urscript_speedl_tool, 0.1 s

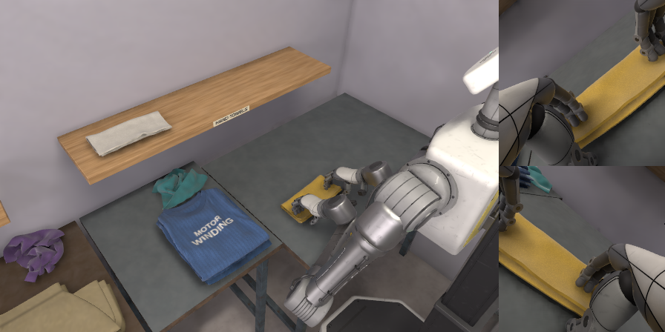R 340 1114 1074, -15 98 13, -73 -20 66, 47, tips 13 19 134, 25 82 135, 7 82 135, -11 83 131. L 217 1115 948, -12 98 15, 60 19 -78, 47, tips 13 -19 134, 25 -82 135, 7 -83 135, -11 -83 132. Base. Camera 1139, 0 67 74, 100 0 0

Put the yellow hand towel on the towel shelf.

speedl(in_tool([0.000, -0.002, 0.009, 0.00, 0.00, 0.00]), a=5) # right
rq_move(149) # right
set_thumb([-0.001, 0.026, 0.000]) # right
set_index([0.000, -0.012, 0.000]) # right
set_middle([0.000, 0.000, 0.000]) # right
set_ring([0.000, -0.024, 0.000]) # right
speedl(in_tool([0.001, -0.004, 0.008, 0.06, -0.02, 0.00]), a=5) # left
rq_move(148) # left
set_thumb([-0.001, -0.021, 0.000]) # left
set_index([0.000, 0.000, 0.000]) # left
set_middle([0.000, 0.011, 0.000]) # left
set_ring([0.000, 0.024, 0.000]) # left
set_base([0.000, 0.000, 0.00])
